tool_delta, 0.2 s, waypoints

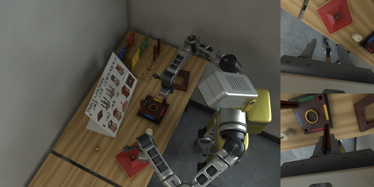R 132 1702 862, 0 100 0, 46 0 89, 18. L 2 1618 481, 0 100 0, 10 0 100, 60. Base. Camera 1856, -1 89 46, 100 1 0

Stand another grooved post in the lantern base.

R501500503500500500483 L500500500
